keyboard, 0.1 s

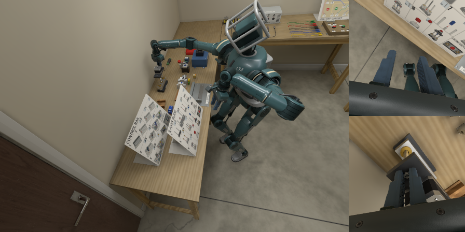R -274 898 1331, 0 100 -3, 78 -1 -63, 9. L 107 752 671, -30 95 -5, -17 0 99, 35. Base. Camera 1912, -12 76 63, 99 16 0

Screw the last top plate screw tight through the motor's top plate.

R> e1 z15
